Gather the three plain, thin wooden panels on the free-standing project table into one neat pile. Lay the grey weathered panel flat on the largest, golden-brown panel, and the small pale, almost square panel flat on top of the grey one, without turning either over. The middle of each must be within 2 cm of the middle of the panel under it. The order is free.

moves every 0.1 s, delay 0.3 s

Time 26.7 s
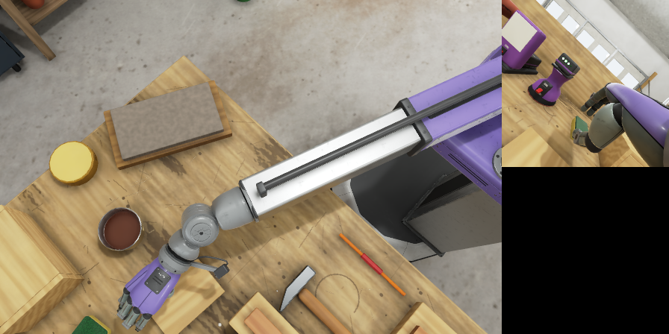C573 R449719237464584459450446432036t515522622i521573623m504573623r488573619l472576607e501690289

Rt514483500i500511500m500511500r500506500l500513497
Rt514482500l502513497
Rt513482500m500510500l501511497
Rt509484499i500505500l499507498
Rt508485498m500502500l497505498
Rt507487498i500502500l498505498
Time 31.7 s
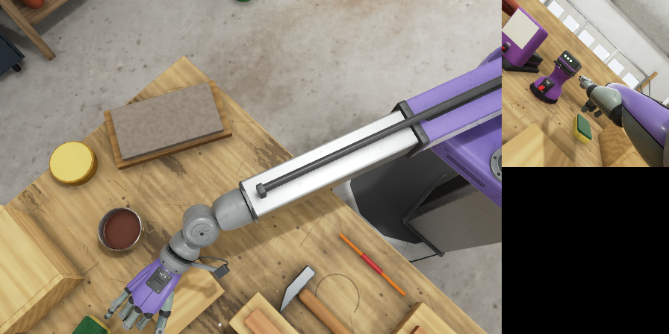C573 R449723237464584459450446432000t564595580i520571621m504585623r487579619l463608592e501694289

R501521501i500504501l499504496e499524499
R500521501i500504501e499524499
R501522501i500504500l500503497e499524499
R501519500i501506500l500501499e499522499
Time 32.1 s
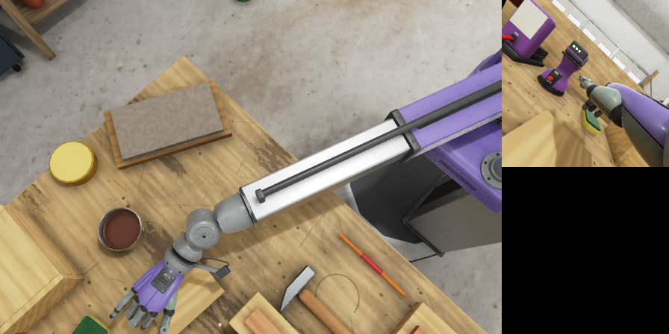C573 R449735237464584459450446432000t564595580i520578622m504585623r487579619l462614588e501707289

R501511500e499514499
Rl500501500
hold
hold
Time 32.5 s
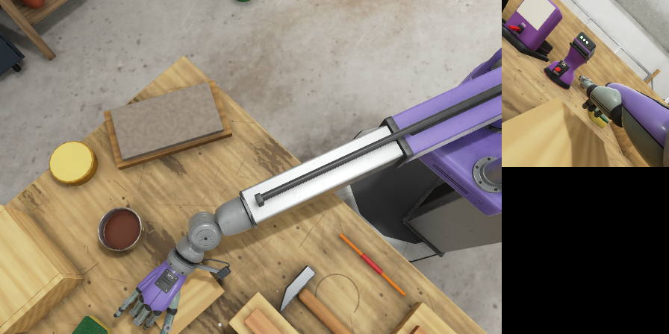C573 R449743237464584459450446432000t564595580i521584623m504585623r487579619l462617585e501714289

hold
hold
R501507501
R502515501
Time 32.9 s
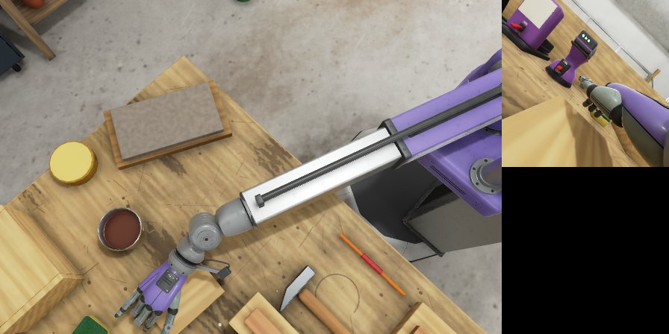C573 R449744237464584459450446432000t564595580i521586623m504585623r487579619l462618585e501714289

R505517504
R509512508
R514505512
R518502516i499500500
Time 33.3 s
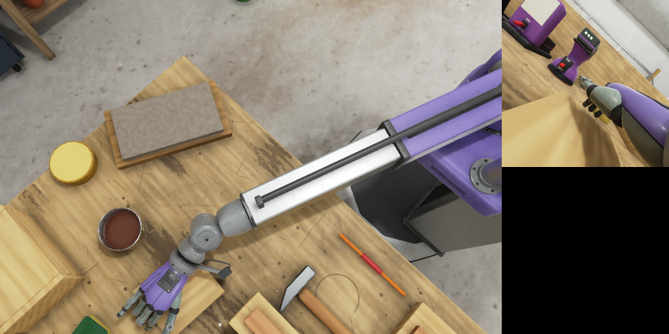C573 R449748237464584459450446432000t564595580i521586623m504585623r487579619l462618585e502719289

R524500521i499497500
R528500524i499494501
R529500525i499492501
R528500524i500492501
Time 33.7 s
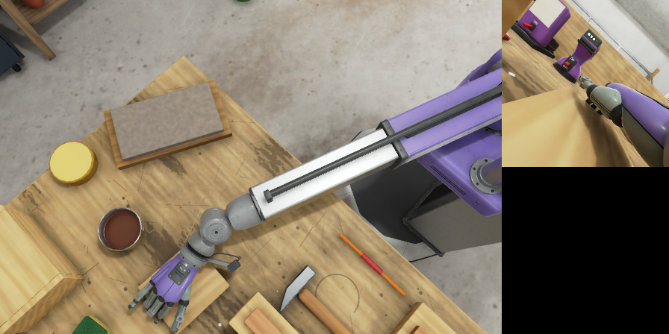C573 R455750242463584459450445432000t564595580i521589623m504585623r487580619l462618585e506720293

R524501521i501490501
R520500518i502495500
R515500514i502502500
R511498510i502506499
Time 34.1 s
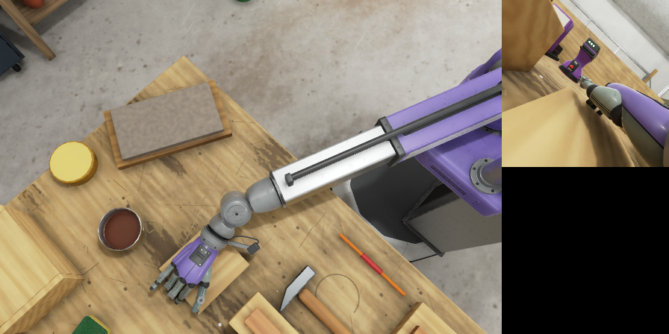C573 R467750252463584459450445433000t564595580i520583623m504585623r487579619l462618585e520720304

R503491502499501498500i500506499
R496483496498504497500i499506499
R493483494497509493500i498506499
R494488495495514490500i499501500
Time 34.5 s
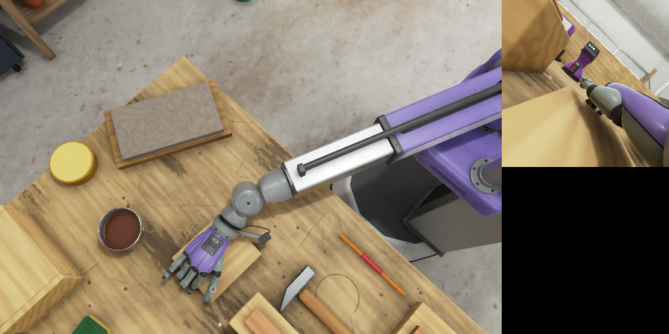C573 R471750256464584459450446433000t564595580i523586623m504585623r487579619l462618585e524720307

R495490496494517489500i500497500
R496491496494517490500
R496491496494517491500i500497500
R495492496494517491500
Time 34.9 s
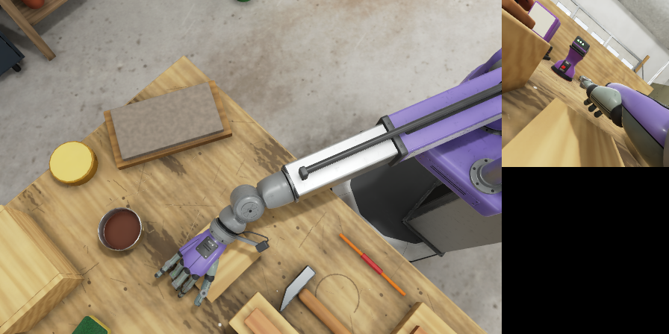C573 R468744254468586460433449446000t564595580i521589623m504585623r487579619l462618585e524714302

R496493496494516491500
R496494496494516490500
R496495496493517490500
R496495496492518491500
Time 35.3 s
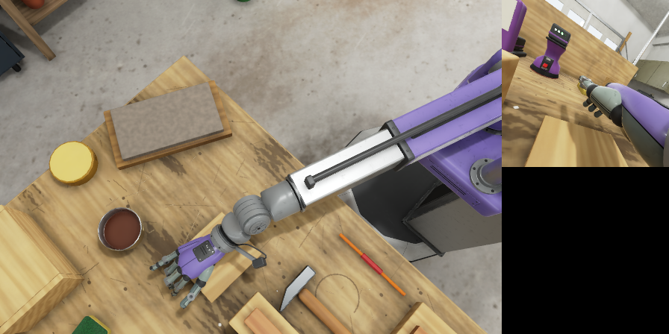C573 R467741252470586460417456467000t564595580i521587623m504585623r487579619l462618585e526710296

R496494496491519492500
R496493496492520492500
R496494495493521492500
R497494494493523492500
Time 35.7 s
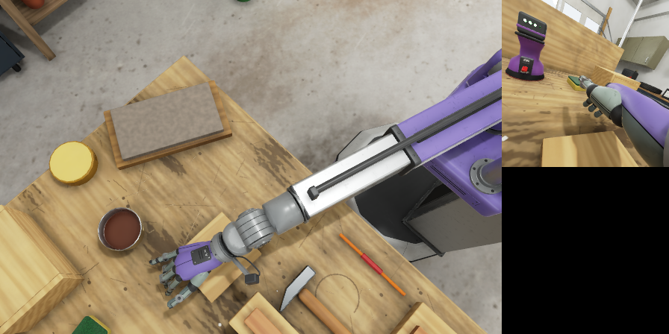C573 R465740250471586457406465494000t564595580i521586623m504585623r487579619l462618585e527707289

R497496493493525493500
R499497493493525493500
R499497495494523494500
R499497497494520496500
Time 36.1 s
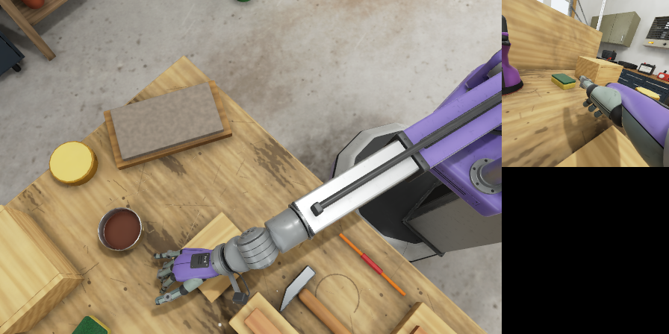C573 R463738248467585458406477526000t564595580i521586623m504585623r487579619l462618585e528703279

R499498498495515497500
R500498498496511498500
R500498499498506499500
R501499500
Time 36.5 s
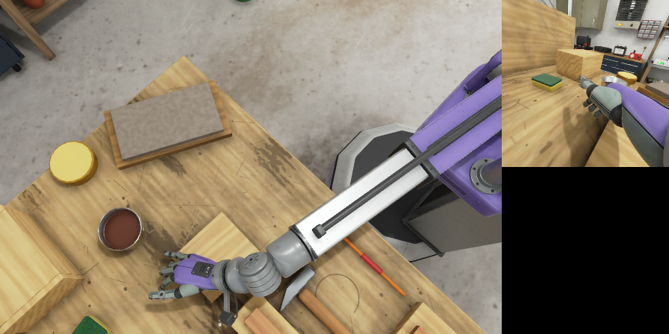C573 R462737246461583461416486553000t564595580i521586623m504585623r487579619l462618585e527701269

hold
R501500501500500500500
hold
hold
hold
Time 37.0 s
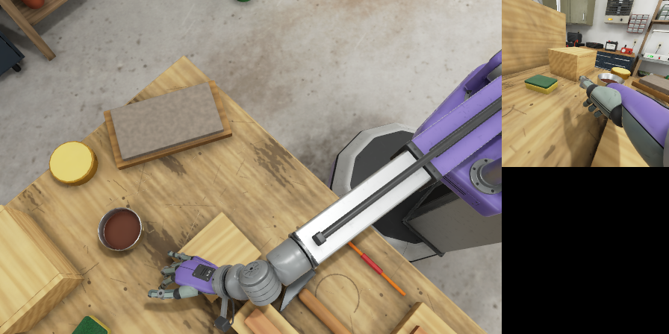C573 R462737246460583461419487557000t564595580i521586623m504585623r487579619l462618585e527701267

Rt502498501i500501500
Rt511481513i500505500m500503501r500502501
Rt507450531i500511498m500510501r500506501l502497503
Rt481423541i500514497m500516500r500516502l505492508
Rt447414531i500512497m500517500r500522500l507490510
Rt443439514m500511499r500517499l508488510
Rt465470502l505492506
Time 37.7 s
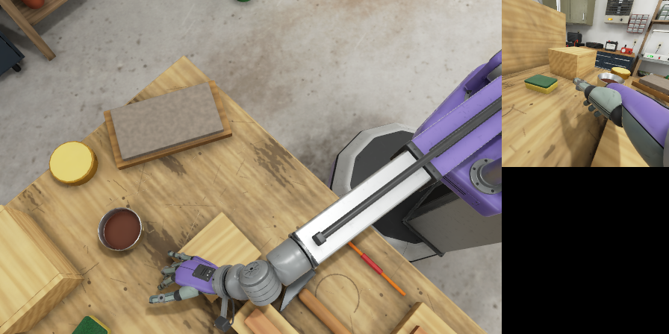C573 R462737246460583461419487557011t574567600i521594622m504591624r487583620l463616586e527701267

Rt485487497r500505499l503495504
Rt496494498l501497502
Rt503493497i500495501m500493500r500501499l501494503
Rt498505499i500495502r500505497l498493504
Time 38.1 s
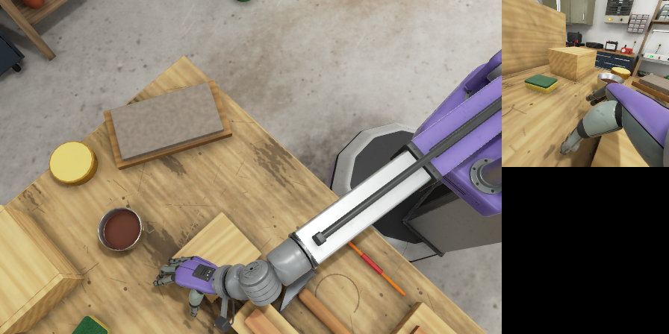C573 R462737246460583462419487557093t519496624i521603619m504605623r487603620l470604597e527701267

Rl496488506
Rt496507500i500498501r500499500l496490504
Rr500494502l498487504
Rr500493502l498486503
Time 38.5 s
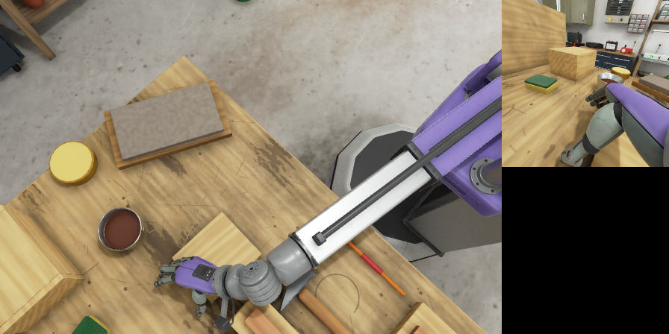C573 R462737246460583461419487557093t519491622i521599620m504600623r487605619l471598600e527701267

Rl499486503
Ri500501500r500497500l501487501
Rr500497500l504488500
Rl505488500
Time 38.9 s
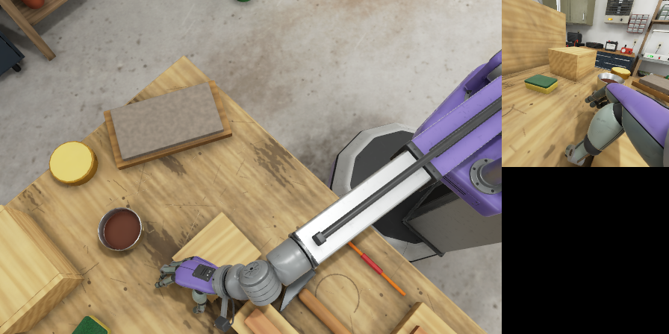C573 R462737246460583461419487557085t515498622i521598621m504598623r487603619l466581606e527701267

Rl505488499
Rl505488498
Rl505489497
Rl505489496
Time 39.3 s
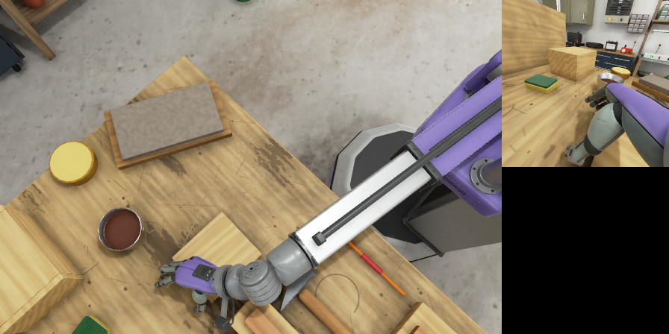C573 R462737246460583461419487557085t515498622i521598621m504598623r487599619l470565607e527701267

R502504502l504489496
R503509503500499500500l504489495
R504513504500498500500l504490494
R506513505500498500500l504490494
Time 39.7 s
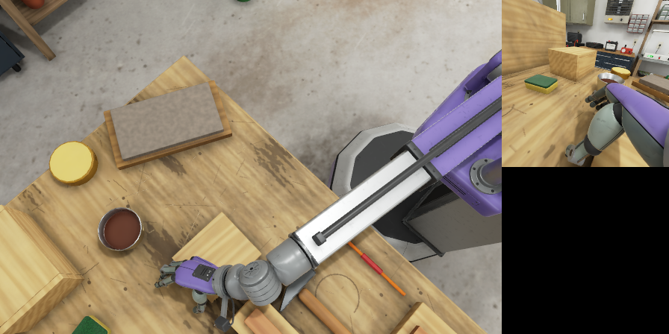C573 R462737246460583461419487557085t515498622i521598621m504598623r487599619l476551603e527701267

R508510508500498500500l503491493
R510507509500497499500l501491492
R514504512501496498500l501492492
R519501516502496497500l501493493
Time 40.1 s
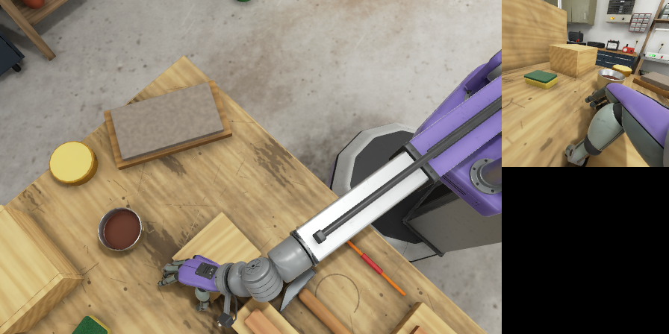C573 R464742247461583461418487555085t515498622i521598621m504598623r487599619l483539596e529705270

R525500521504494497500t497499500l501497495
R528500524505493496500t495499499l499500498
R530500526505492495500t493499499l498502500
R531500528506492495500t492500499r499500500l498501499
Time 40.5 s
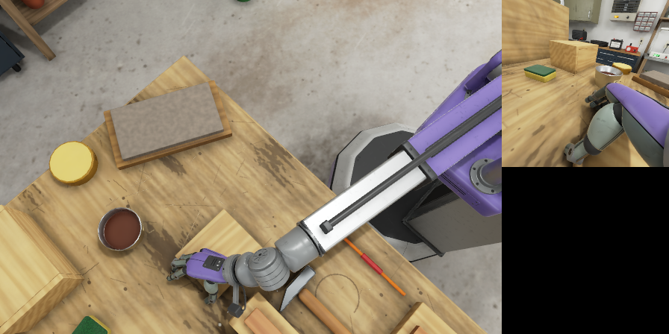C573 R470743252465585460415489551085t517498622i521598621m504598623r488599619l485529587e535705276

R530499529506491495500l499500498
R529499530506491495500t496501500l500500497
R528500530506491496500t501501501l500499497
R527500531506492496500t505500501l500499497
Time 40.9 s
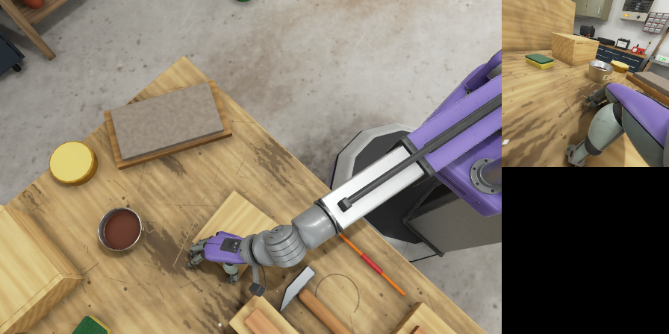C573 R482744263475590464409491540086t512498622i521598621m504598623r487599619l484530585e544702288

R526500532507492496500t509500501r500500501l500499496
R525500532507492496500t508499500r501500501
R524500533507492496500t504498499l500500497
R524500534507492496500t498498499r501499500l500500496
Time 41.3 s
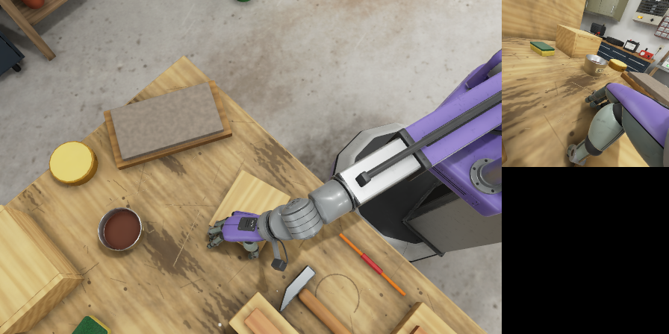C573 R494744275484594469404493528085t514499623i521598621m504598623r487600619l484529581e552700300

R523499535507492497500t491498498r499500499
R522499535507492497500t486499498r498503498l500500496
R520499534507492498500t484500498r498502498
R518500532506492498500t487502499r499500500
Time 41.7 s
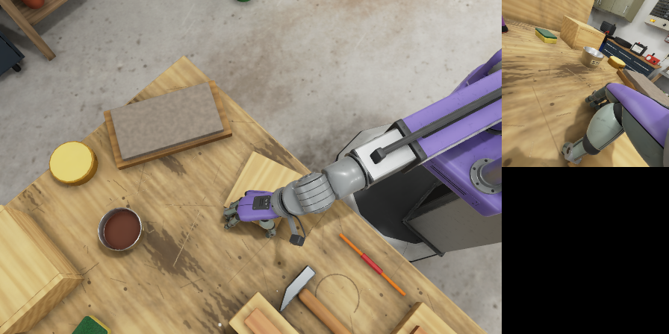C573 R504744288492597477402496517086t520497622i521598621m504598623r489599620l484529577e559698311

R515500529506493499500t496502501r500498501
R512500525505495499500t507504502r501498501
R510499521504496499500t512505503r501498501
R509499518503496499500t515500502r501497501
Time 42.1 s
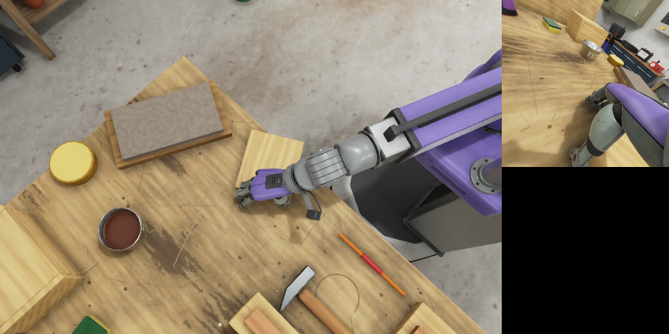C573 R512744301497599485400497505085t504498620i521598621m504598623r487601619l484529573e565697322

R506499511t507498500r500497501
Rt501496499r499497501
R500499501501500500500t497498499
Rr498500500
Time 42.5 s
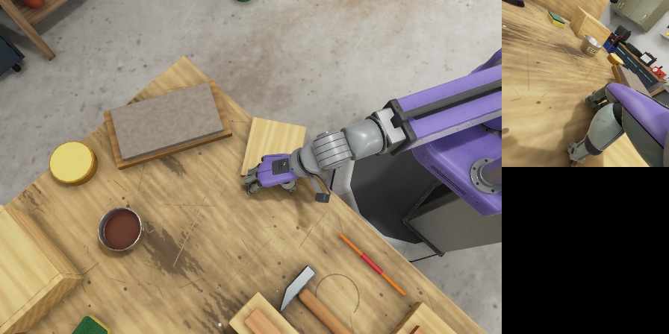C573 R515744309498600490400498499083t517501623i521598621m504598623r488599620l484529573e568697327

Rr498502499
R500493499500501500500t499503500i500497501m500496500r500500499l495517526
R497483497499502499500t499506500i500494502m500493500r501495499l489549534
R494477503496505498500t499509500i500491502m500490500r501491500l489551528
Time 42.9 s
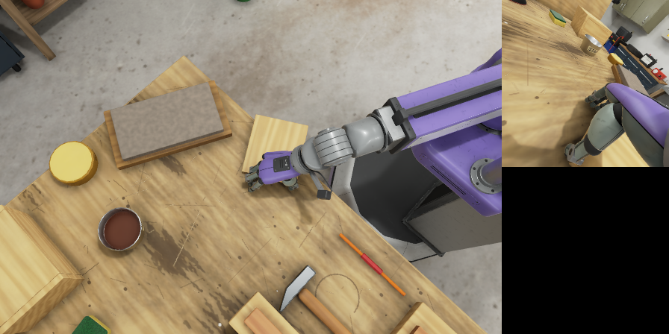C573 R515744310498600491400498499085t516498622i521598621m504598623r488597620l484529573e568697327

R492479517490510495500t500511500i500489502m500489500r500489500
R492484529484514494500t500511500i500489501m500489500r500489500
R493490533481517494500t500506500i500489500m500495500r500489500
R494493534480518495500t500504500i500498500m500495500r500495500
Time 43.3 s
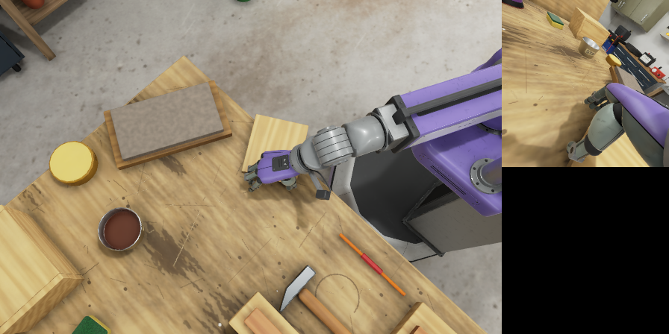C573 R514738310500599488400500504071t515505622i521591622m504590623r488592619l474574608e565691329

R495494534480519495500i500498500m500497500r500496500
R496493535480519496500i500499500
R497492536480519496500t500502500
R498492537480518495500t500501499i500501500m500499500
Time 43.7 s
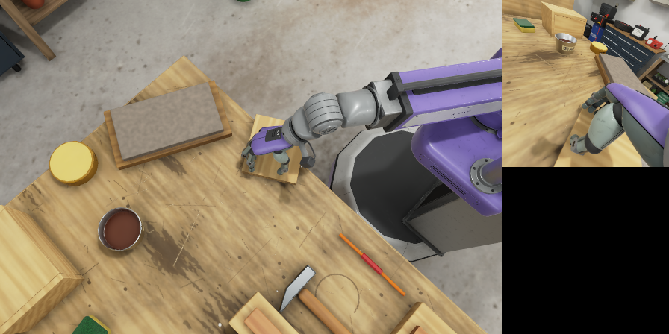C573 R511734320502594465403511522053t515513622i521581623m504582623r488581619l472581607e563689340

R498492538480519494500t500510498i500497500m500497499
R500493538480519493500t500499500i500501500m500499500
R502493538481518492500t500505500i500496500m500498500
R505495537481517490500t500496501i500500499m500501501
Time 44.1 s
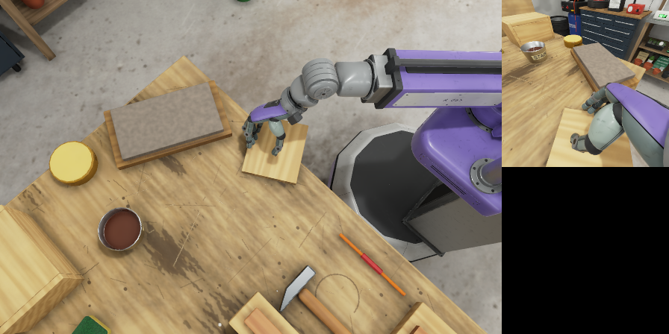C573 R509731335494578438414528543050t515515622i521581623m504579623r488580619l472581607e563689360

R508498534481515488500t500498500i500499500m500501500
R512503530481514485500i500501500
R515507525482512483500
R518511519482509481500
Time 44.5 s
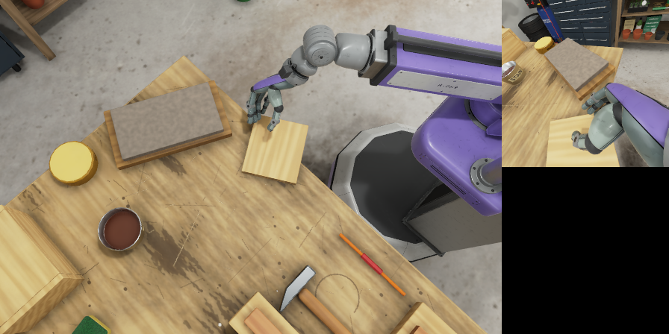C573 R510728349485560421431551552045t515518622i521578623m504578623r488580619l472581607e564690374

R519515514482507481500
R519519509481506480500
R519521506481505481500
R517523504481505481500
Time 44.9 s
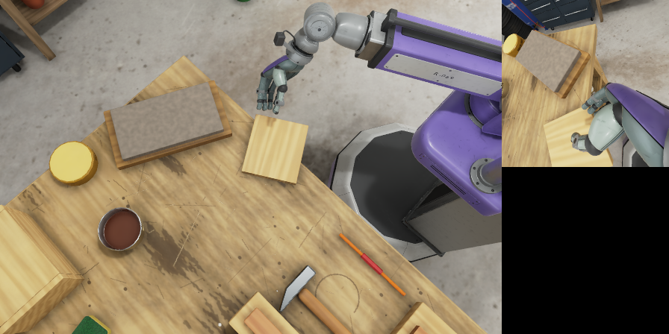C573 R516731358484541410455578544048t515516622i521579623m504579623r488580619l472581607e564694386

R514523503482505483500
R510521503483505485500
R507519504484505488500
R504515504487505490500
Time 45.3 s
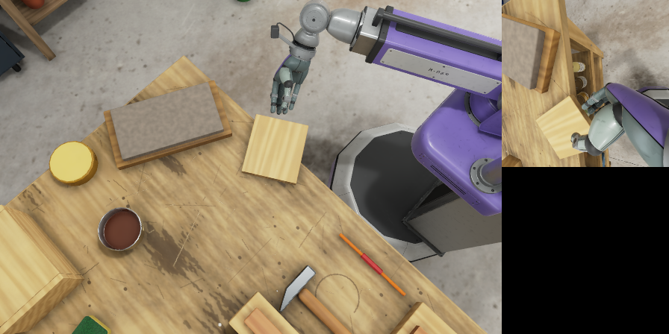C573 R523739360484520403481595523048t515516622i521579623m504579623r488580619l472581607e564705394

R502511504490505493500
R501506503494503496500
R501503502
hold
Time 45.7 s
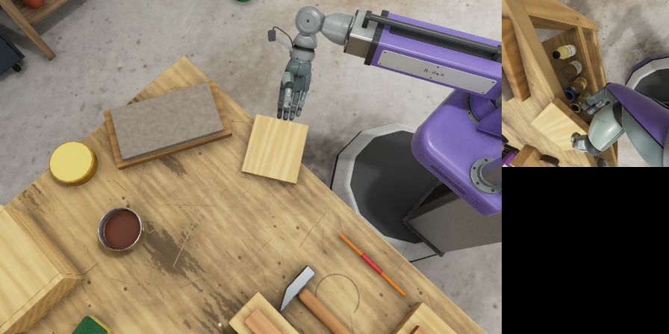C573 R525745361479504402496600505048t515516622i521579623m504579623r488580619l472581607e563713399

hold
R499499493
R497499485
R496499479
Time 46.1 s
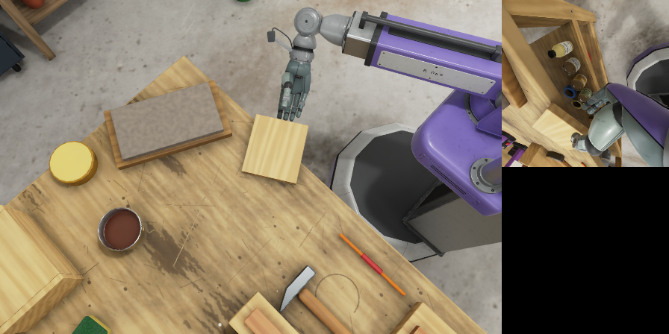C573 R525747362476499403500600499048t515516622i521579623m504579623r488580619l472581607e563716400

R496499479500501500500
R497499481
R497499483
R498499487
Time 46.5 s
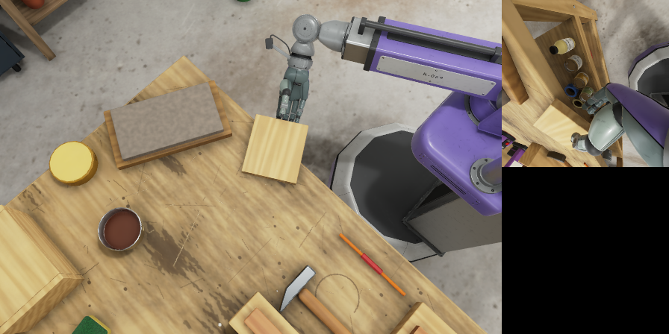C573 R523747355476499403500600499048t515516622i521579623m504579623r488580619l472581607e562716394

R498499490
hold
hold
R501499500
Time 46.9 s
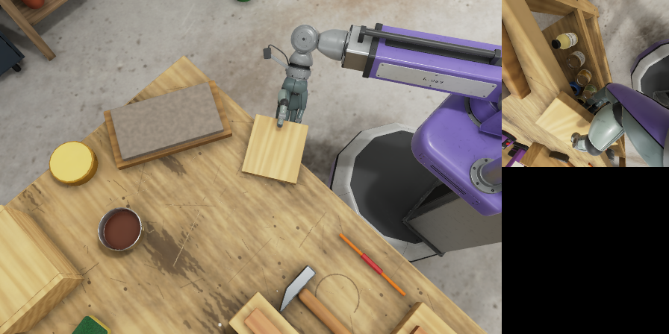C573 R521747349476500403500600500048t515516622i521579623m504579623r488580619l472581607e561716390

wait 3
Rt500508500i500494500m500492500r500493500l500495501
Rt499520501i501493501m499493502r500490500
Rt501528495i501485498m500485496r500490500
Rt503529493i501485498m500486495r500494500
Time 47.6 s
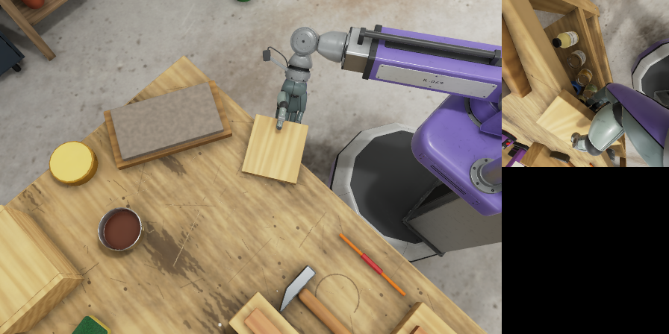C573 R521747348476499403500600500048t515516622i521579623m504579623r488580619l472581607e561716389

Rt506531488i500485497m501486495
Rt506530486i499486495m501487494
Rt506530486i499486496m501486494
Rt506531485
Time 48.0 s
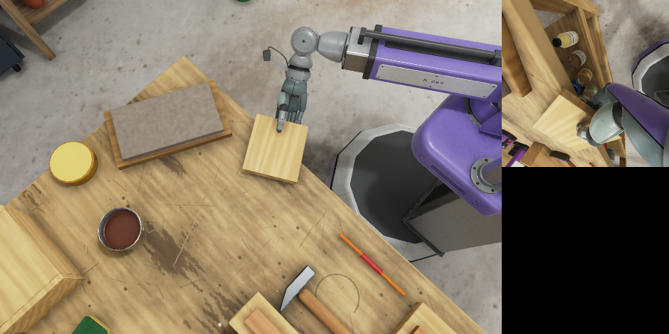C573 R521746348476499403500600499014t515535621i522564622m504565621r488569619l472576608e561716389

R501501501m500488494
Rt504533484m500489495
hold
Rt503533483
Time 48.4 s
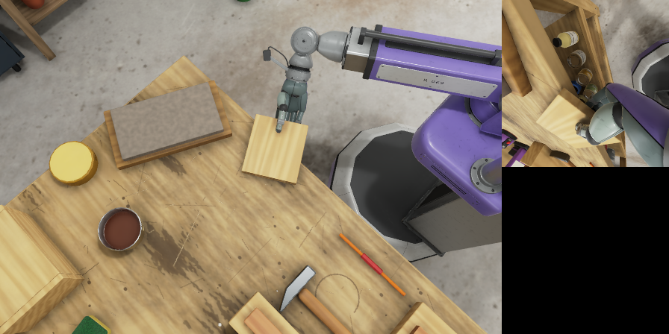C573 R521746348476499403500600499013t516535622i523563622m504563620r488568619l472576608e561716389

hold
R501498501
R501493501
R501486501
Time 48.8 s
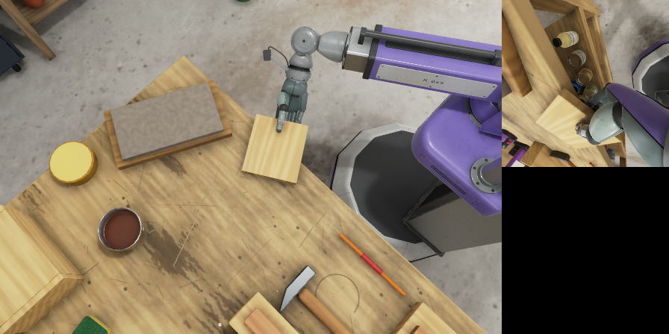C573 R521746348476499403500600499013t515535622i523563622m504563620r488568619l472576608e561716389

R501480501
R501479500
R501480500
R501485500
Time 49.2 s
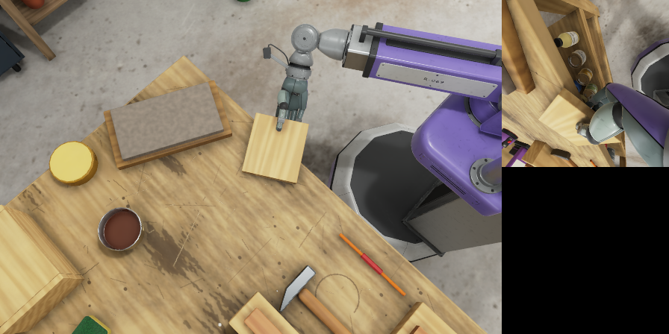C573 R521742348476500403500600500013t515536622i523565622m504565621r488568619l472576608e561712389

hold
hold
hold
hold
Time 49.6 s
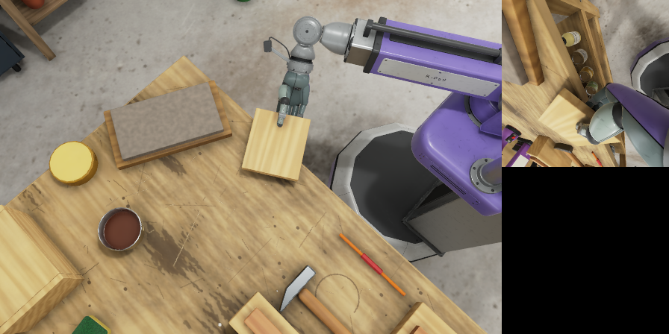C573 R521736348476500403500600500013t515537622i523565622m504565621r488568619l472576608e561707389

R497494502500503500500
R493490503500506500500
R489489504499511501500
R486490505499514501500
R483490506500517501500
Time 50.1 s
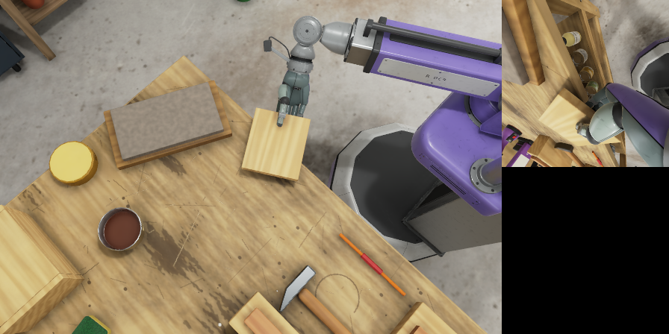C573 R520735349473500404500600500013t515537622i523565622m504565621r488568619l472576608e561706389

R482489507500518501500
R482489507500518501500
R482489507500518500500
R482490508500518499500
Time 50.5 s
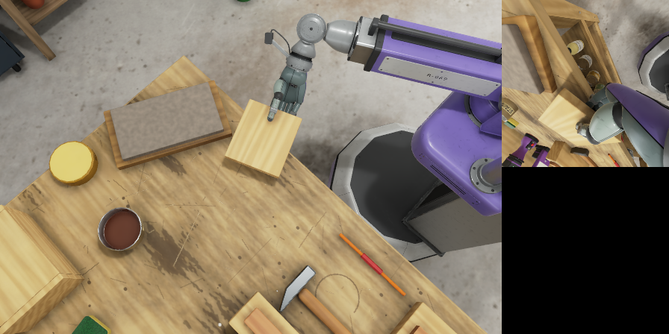C573 R514732351458500409499600500013t515537622i523565622m504565621r488568619l472576608e563704388

R482491509500518498500
R482491510501518497500
R482491510501517496500
R483491509502517495500
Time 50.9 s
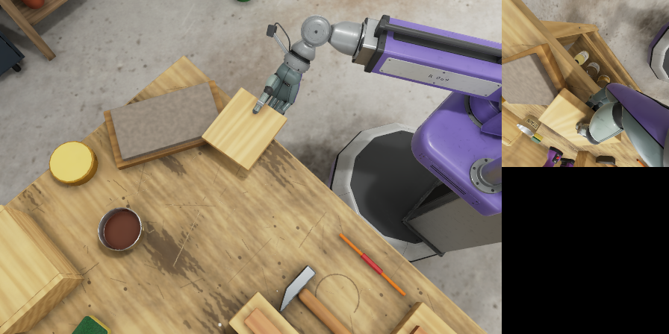C573 R505728354435501424500600501013t515537622i523565622m504565621r488568619l472576608e564700383

R483491509502517494500
R484490508502517495500
R485490508502517496500
R486491508503516496500
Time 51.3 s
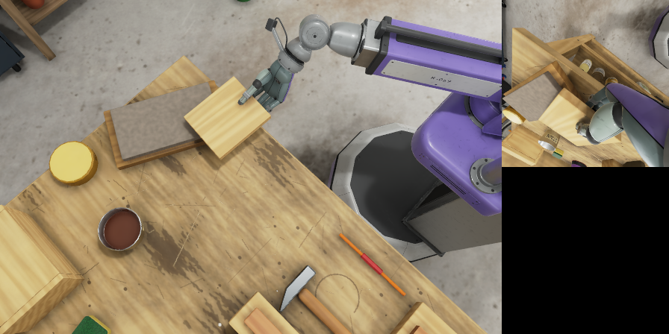C573 R497725359419508442507600503013t515537622i523565622m504565621r488568619l472576608e561695379

R488494507503515497500
R491502506502511498500
R494510505501508499500
R497514503501504500500
